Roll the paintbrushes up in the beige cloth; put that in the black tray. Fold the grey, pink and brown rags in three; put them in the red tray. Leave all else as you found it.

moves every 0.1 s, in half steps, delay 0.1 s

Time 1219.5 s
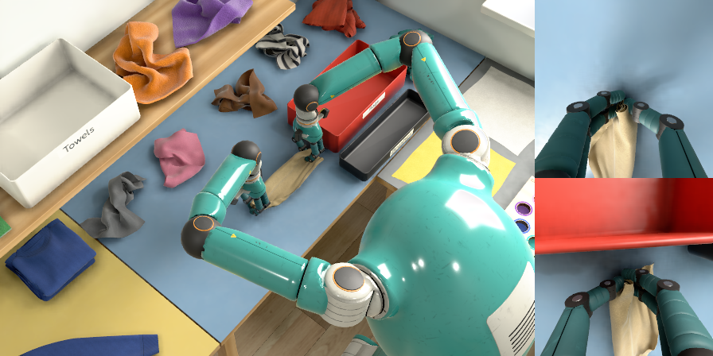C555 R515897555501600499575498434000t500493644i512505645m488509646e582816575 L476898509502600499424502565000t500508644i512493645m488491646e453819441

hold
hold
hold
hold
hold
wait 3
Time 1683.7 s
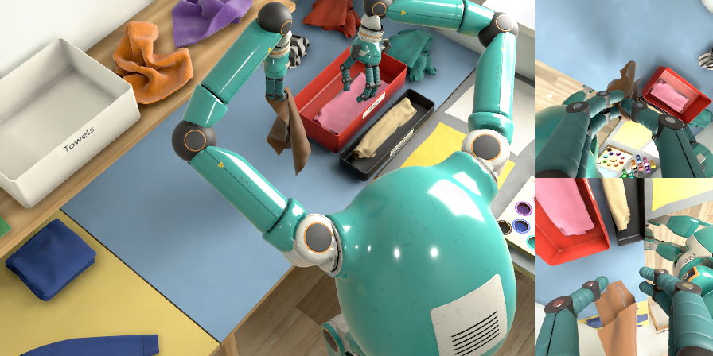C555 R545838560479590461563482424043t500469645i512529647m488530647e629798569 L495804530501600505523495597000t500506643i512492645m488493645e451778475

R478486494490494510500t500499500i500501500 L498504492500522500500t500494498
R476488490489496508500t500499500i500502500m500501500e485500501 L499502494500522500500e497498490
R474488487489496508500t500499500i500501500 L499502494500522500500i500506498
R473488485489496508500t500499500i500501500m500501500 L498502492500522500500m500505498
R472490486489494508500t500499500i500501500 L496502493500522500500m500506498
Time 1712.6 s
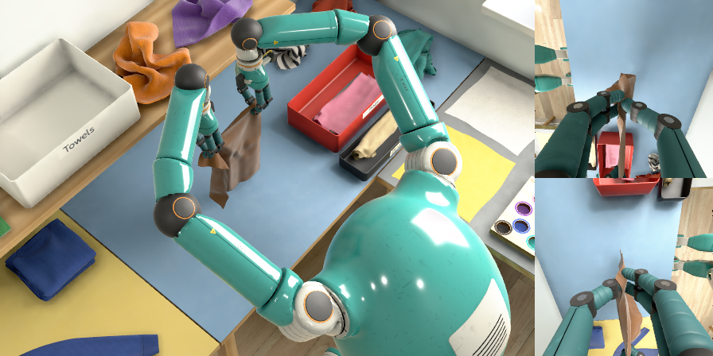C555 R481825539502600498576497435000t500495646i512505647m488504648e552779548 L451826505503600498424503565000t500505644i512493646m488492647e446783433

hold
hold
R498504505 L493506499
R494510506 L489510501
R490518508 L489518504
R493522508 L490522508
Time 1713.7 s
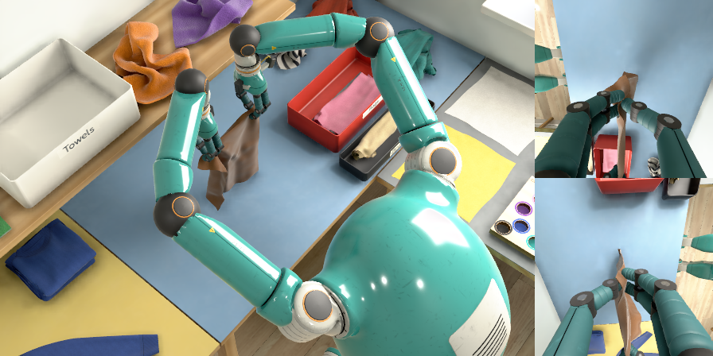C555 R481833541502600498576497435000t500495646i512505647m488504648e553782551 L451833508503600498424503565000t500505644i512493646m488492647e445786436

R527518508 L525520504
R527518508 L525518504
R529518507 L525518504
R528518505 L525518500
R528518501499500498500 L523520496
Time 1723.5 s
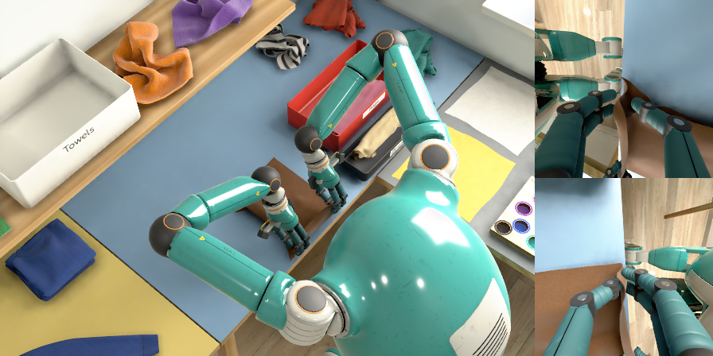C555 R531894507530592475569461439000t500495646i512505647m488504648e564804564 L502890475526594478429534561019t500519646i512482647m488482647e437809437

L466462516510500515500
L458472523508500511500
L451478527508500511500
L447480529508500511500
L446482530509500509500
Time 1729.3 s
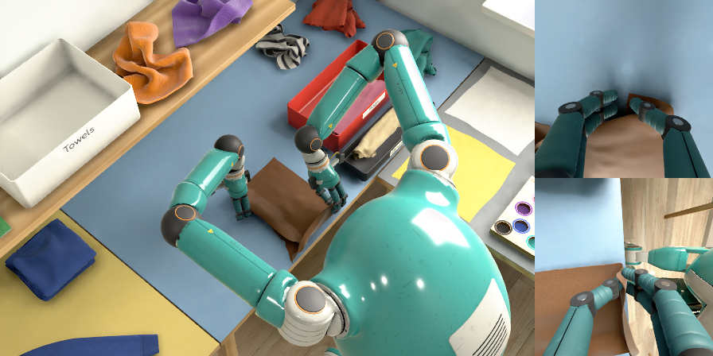C555 R531894507530592475569461439000t500495646i512505647m488504648e564805564 L466897506505599486464515592016t500517645i512484647m488484647e442817447

L500502500t500501500
L496504500
L491506500
L487504500
L484504500
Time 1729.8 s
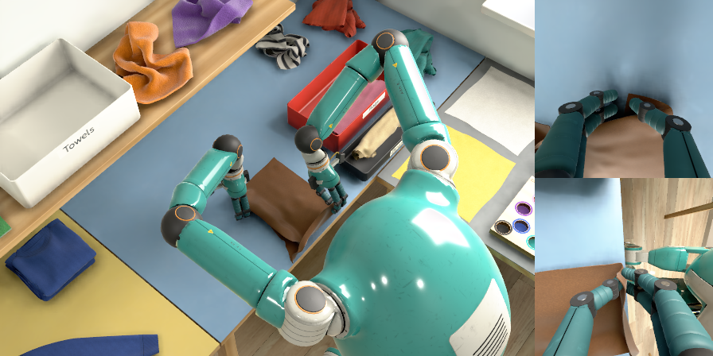C555 R531894507530592475569461439000t500495646i512505647m488504648e564805564 L466897507506599486464515592015t500516645i512484647m488484647e442817447

L484504500500500500500t500503501
L484504500t500503502
L484502500
L484504500t500504502
L484504500
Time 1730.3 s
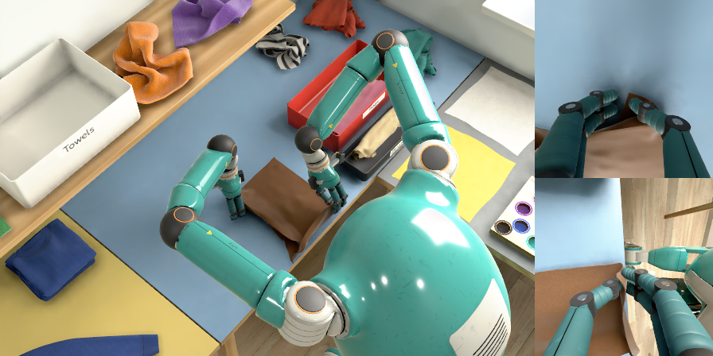C555 R531894507530592475569461439000t500495646i512505647m488504648e564805564 L462897507506599486464515592015t500516645i512484647m488484647e441818446

L484504500
L484504500t500505502
L484504500
L483504498
L483504498t500505501
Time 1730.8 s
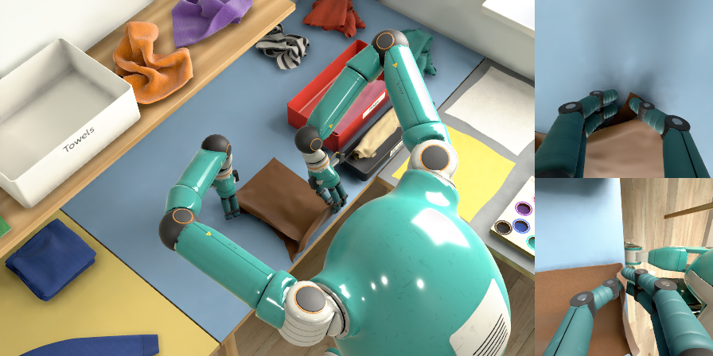C555 R531894507530592475569461439000t500495646i512505647m488504648e564805564 L458897507506599486464515592015t500516646i512484647m488484647e441818445

L484504500
L484504500
L484504500
L484504500
L484504500
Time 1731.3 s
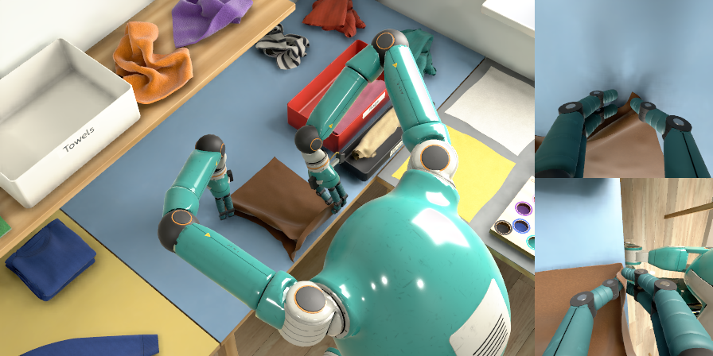C555 R531894507530592475569461439000t500495646i512505647m488504648e564805564 L454897507506599486464515592017t500518645i512484647m488484647e441818444

L484504500
L488504500
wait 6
Lt500503502
L500500500500500500500
L498496501
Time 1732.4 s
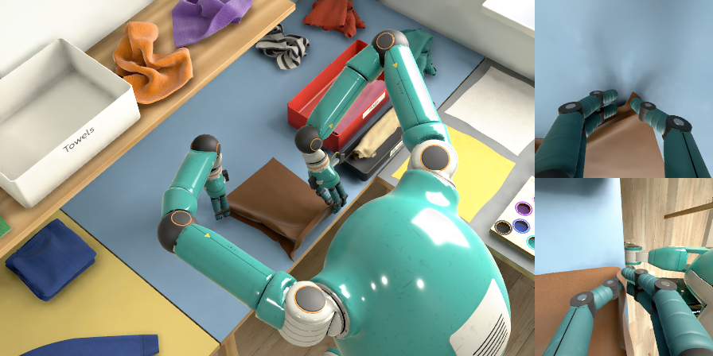C555 R531894507530592475569461439000t500495646i512505647m488504648e564805564 L452897507506599486464515592017t500518646i512484647m488484647e440819444

L497492499t500503501i500499500m500499500
L501484497500498500500t500502500
L506478494501496502500t500500499
L515478490504492503500t500500499i500497500m500497500
L522484486504488503500t500499499i500499500m500499500
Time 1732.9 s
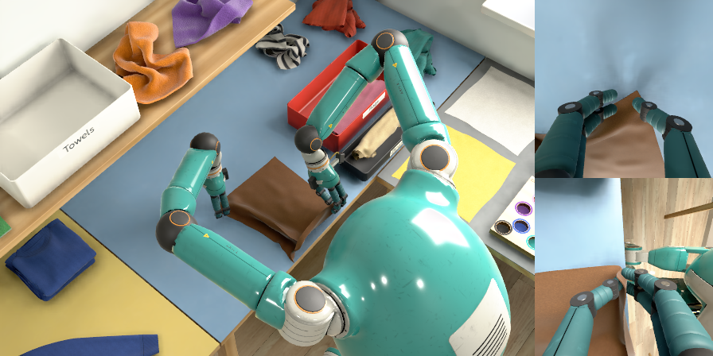C555 R531894507530592475569461439000t500495646i512505647m488504648e564805564 L453893506505599487462514592020t500520646i512483647m488483647e439815442

L524488482504486503500t500503499i500495500m500495500
L527490483505486502500t500501500i500499500m500499500
L529490482506484503500t500505500i500494500m500494500
L529490482506484503500t500501500i500499500m500498500
L528492480505484504500t500506500i500493500m500493500
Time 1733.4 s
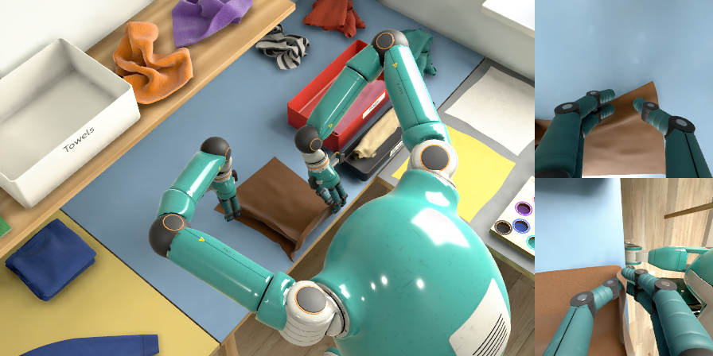C555 R531894507530592475569461439000t500495646i512505647m488504648e564805564 L460890502503600493450508586028t500523646i512478647m488478647e437811437

L528492480504486503500t500501500i500499500m500499500
L527492483505486502500t500507500i500493500m500493500
L527492483505486502500t500501500i500499500m500499500
L529496482504490503500t500507500i500493500m500493500
L530500484501494502500t500501500i500499500m500499500
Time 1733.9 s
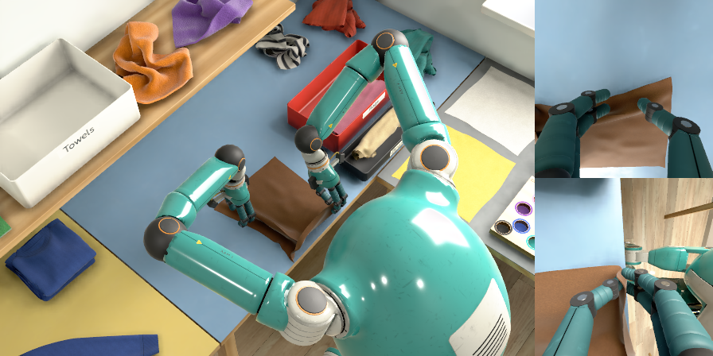C555 R531894507530592475569461439000t500495646i512505647m488504648e564805564 L468888497501600498439502579038t500528646i512473647m488472647e436808434

L530502484500496500500t500508500i500493500m500493500
L530506484t500501500i500499500m500499500e502494504
L530508484t500507500i500492500m500493500e505492504
L531508485t500501500i500499500m500499500
L531508485t500508500i500492500m500492500
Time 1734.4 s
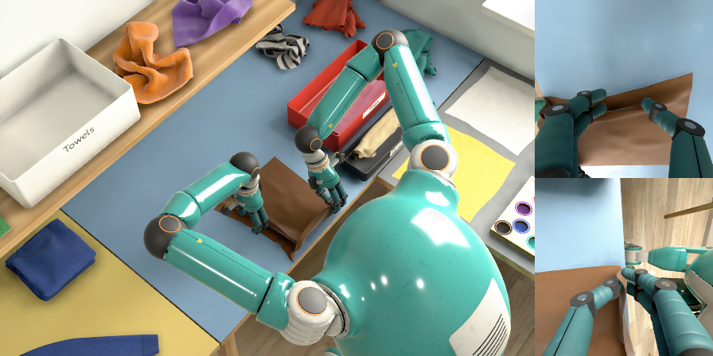C555 R531894507530592475569461439000t500495646i512505647m488504648e564805564 L476889493501600498437502577052t500535646i512466647m488466647e437806435

L530508484t500501500i500499500m500499500
L528508485t500507500i500493500m500493500
L526512488t500501500i500498500m500498500
L520518491t500505500i500495500m500494500
L513524495
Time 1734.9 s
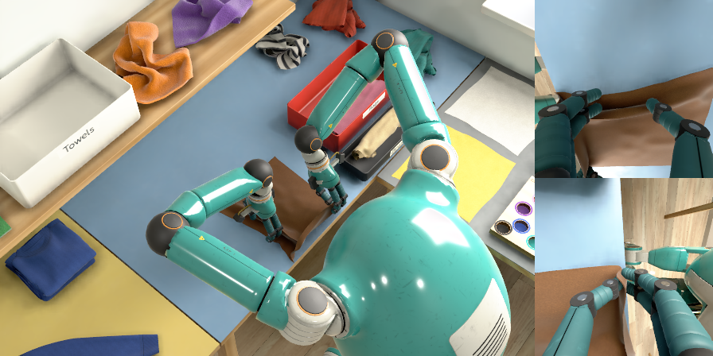C555 R531894507530592475569461439000t500495646i512505647m488504648e564805564 L483892489501600498437502578063t500541646i512460647m488461647e438808437

L507524501
L504520503
L501512502
hold
hold
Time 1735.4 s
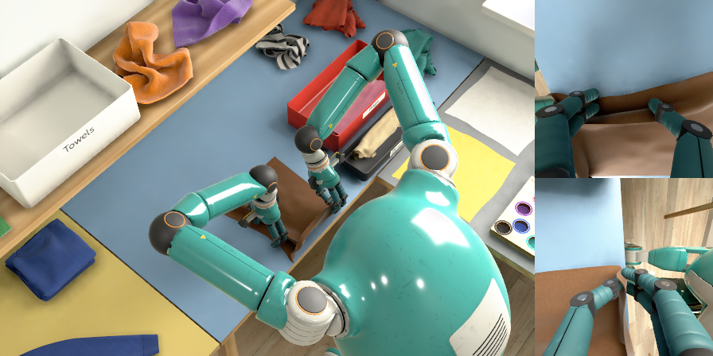C555 R531894507530592475569461439000t500495646i512505647m488504648e564805564 L485897489501600498437502578069t500544646i512458647m488457647e438810439

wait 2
L500502500
L500506500
L502508499502500499500
L502508499
L500500500500500500500
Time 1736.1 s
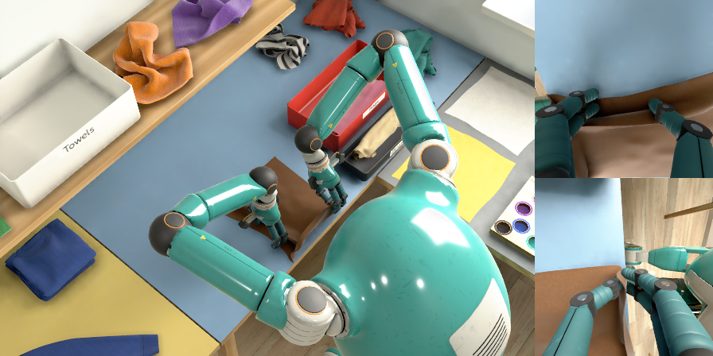C555 R531894507530592475569461439000t500495646i512505647m488504648e564805564 L485898489501600499437502578069t500544646i512458647m488457647e438811438

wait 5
Lt500500499
Lm500500499
hold
hold
hold
Lm500500501
hold
L500502500
L500504500
hold
L500504500
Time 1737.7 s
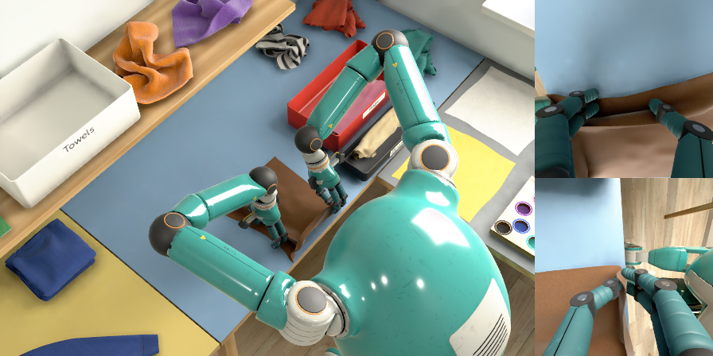C555 R531894507530592475569461439000t500495646i512505647m488504648e564805564 L485898489501600498437502578069t500544645i512458647m488457647e438811439

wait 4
L499504498t500500501
L495504496
L491504491501498502500
L488504491501496502500
L488504491
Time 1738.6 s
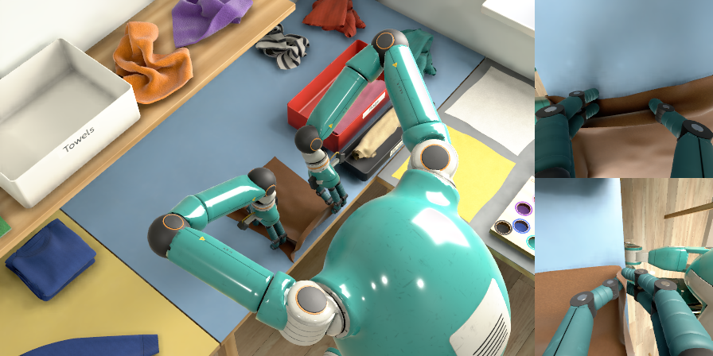C555 R531894507530592475569461439000t500495646i512505647m488504648e564805564 L484898488501600499436502577069t500544646i512458647m488457647e437811437

L490504490500498500500
L489504488500498500500
L487504489500496500500
L488504491
L488504491499498503500
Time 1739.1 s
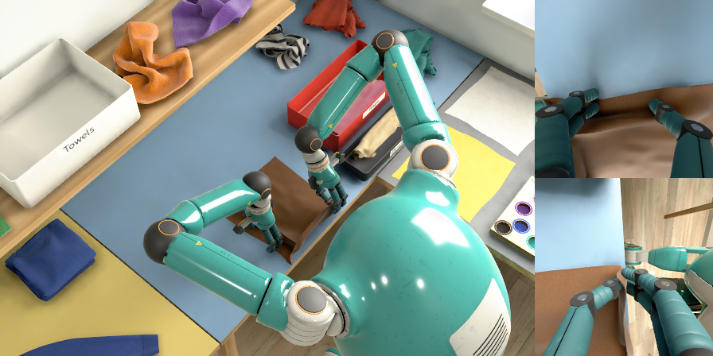C555 R531894507530592475569461439000t500495646i512505647m488504648e564805564 L481898485502600499434502575069t500544646i512458647m488457647e435811433

L488504491499496503500m500500499
L488504491t500500499
L490504490500498500500
L490504490500498500500
L490504490500496500500i500499500m500500501
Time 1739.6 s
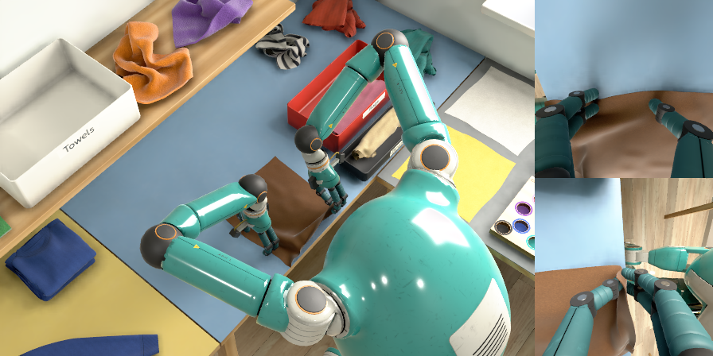C555 R531894507530592475569461439000t500495646i512505647m488504648e564805564 L478898483501600499432502573069t500544645i512458647m488457646e434811431

L488504491
L491504491500498500500
L494504494
Lt500501501
hold
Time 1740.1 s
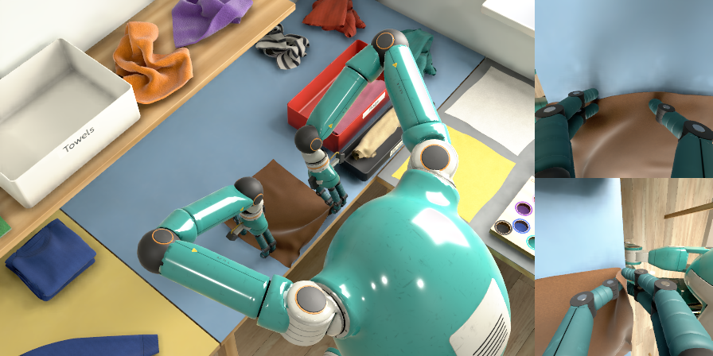C555 R531894507530592475569461439000t500495646i512505647m488504648e564805564 L477898482502600499431502572069t500544646i512457647m488457646e433811429

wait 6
Rt500513494m500489495 L497500499
Rt500509496i500494497m500492496 L497494499
Rt500497498i500503499m500503498 L499490498t500501500
Rt500497499i500502500m500502499 L502488499
Rt500488500i500511500m500511499 L500488500
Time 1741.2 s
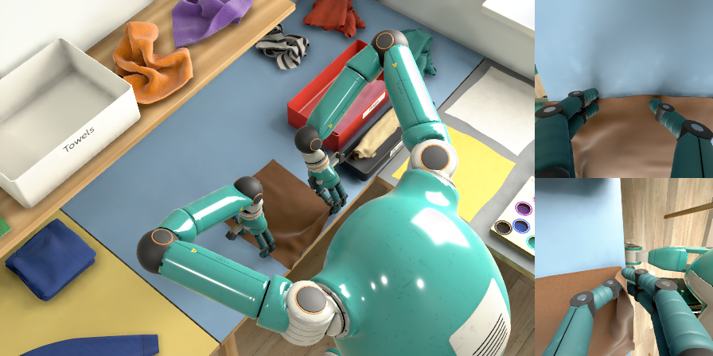C555 R531894507530592475569461439000t500494645i512506646m488506647e564805564 L477896481501600499431502572070t500545646i512457647m488457647e433810428

Rt500493501i500506501m500506500 L500488500t500499500
Rt500490500i500511500m500511500 L500488500
Ri500506500m500507500 L500490500
Rm500505500 L500494500
hold
